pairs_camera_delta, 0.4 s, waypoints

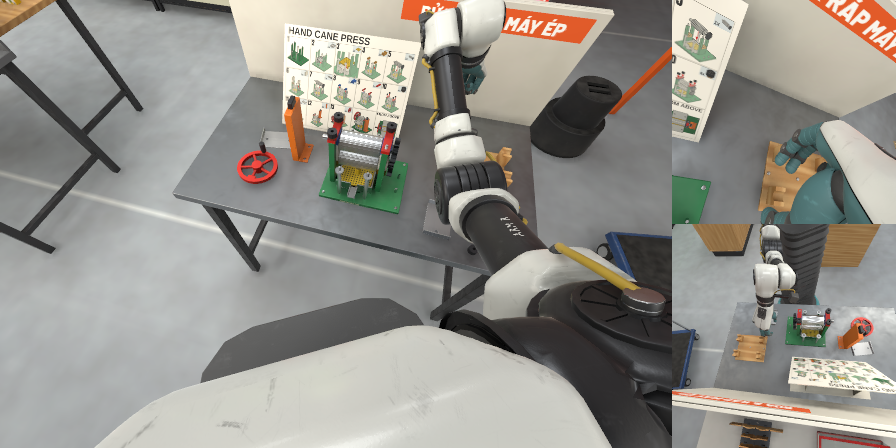R 277 -306 714, -11 62 78, 56 -60 56, 44, tips 15 17 124, 24 76 125, 6 76 126, -10 40 66, -22 39 60. Base. Camera 733, 0 -48 -88

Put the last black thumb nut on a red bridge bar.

position x=+38 y=+23 z=+2 rotation rx=-1.5 ry=-9.1 rz=-24.8 grip=+1 thumb thumb_x=+0 thumb_y=+0 thumb_z=+0 middle middle_x=+0 middle_y=+0 middle_z=+0 ring ring_x=+0 ring_y=+0 ring_z=+0 little little_x=+0 little_y=+1 little_z=+0 | base forward=+0 left=+0 turn_left=+0.0
